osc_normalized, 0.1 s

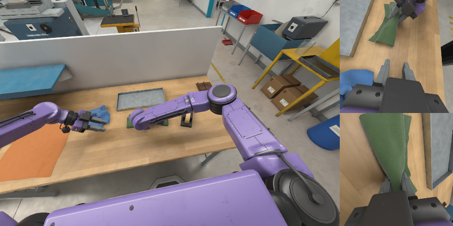R 500 60 23, 48 -4 -88, 87 -9 48, 27. L 467 287 96, 0 -67 -74, -100 -1 0, 34. Base. Head -10 55. Camera 121 -12 630, 56 -10 -82, -17 -98 0

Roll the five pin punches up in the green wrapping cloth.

[-0.004, 0.000, 0.005, -0.004, -0.069, 0.000, 0.44, 0.000, 0.000, 0.000, 0.000, 0.000, 0.000, 0.28, 0.000, 0.000, 0.000, 0.000, 0.000]
